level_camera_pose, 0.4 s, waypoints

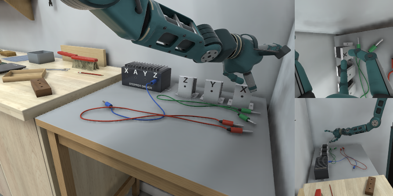R 302 162 531, 57 70 42, -70 68 -19, 90, tips 0 -116 131, 19 11 152, -19 11 153. Base. Camera 271, 1 39 92, 100 -1 0
R576540383557570542430568481090t500500500i500500500m500500500 B500500500

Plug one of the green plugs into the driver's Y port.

R576554382558571540430568480090t500500499
